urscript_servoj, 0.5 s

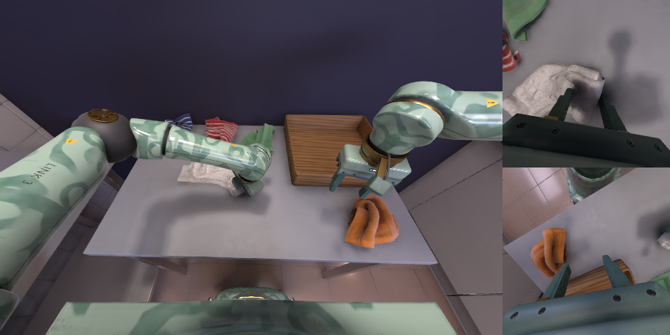R joints 121 59 -116 133 -113 93 -121, 363 -237 980, -1 0 -100, 27 96 0, 60. L joints 90 8 -112 93 93 -94 66, 470 30 822, 25 18 -95, -78 -55 -31, 50. Torso joints 308. Base. Head 0 52. Camera 153 0 1337, 62 0 -79, 0 -100 0
servoj([2.1117, 1.0264, -2.0185, 2.3223, -1.9691, 1.6269, -2.1185]) # right
rq_move(117) # right
servoj([1.5772, 0.1373, -1.9497, 1.6169, 1.6275, -1.6328, 1.1524]) # left
rq_move(140) # left
set_torso([0.308])
set_base([0.000, 0.000, 0.0000])
set_head([0.0003, 0.9076])

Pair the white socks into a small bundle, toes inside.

servoj([1.5824, 0.1142, -1.9789, 1.6154, 1.5963, -1.6593, 1.2045]) # left
rq_move(191) # left
set_base([0.000, 0.000, -0.0002])
set_head([0.0021, 0.9068])
